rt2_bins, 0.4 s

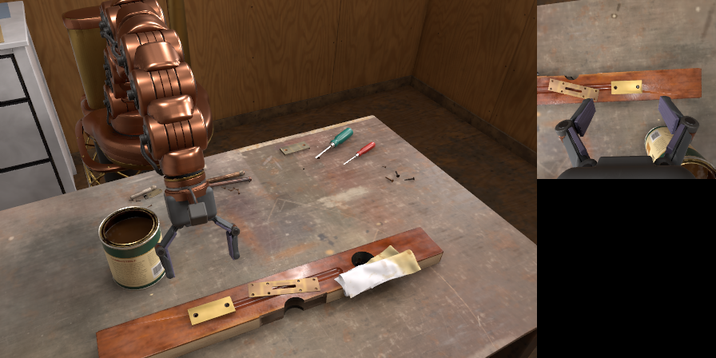R 791 -30 130, 43 -3 -90, -6 -100 0, 96. Camera 1262 -137 697, -70 33 -63, 43 91 1

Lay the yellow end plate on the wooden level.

1 128 128 128 128 128 128 1
